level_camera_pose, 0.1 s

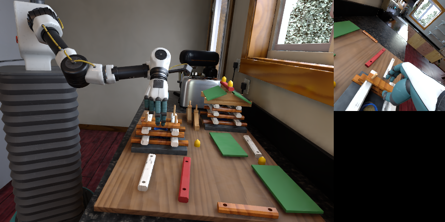R -5 241 712, 2 100 -3, -3 -2 -100, 32, tips 15 23 124, 24 71 125, 6 70 125, -10 40 64, -22 39 59. Base. Camera 366, 2 28 96, 100 -6 0
R499560428502600497497498400032t500500500i500500500m500500500r500500500l500500500 B500500500

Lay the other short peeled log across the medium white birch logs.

R496552425502600497491498400032r500500501l500500501
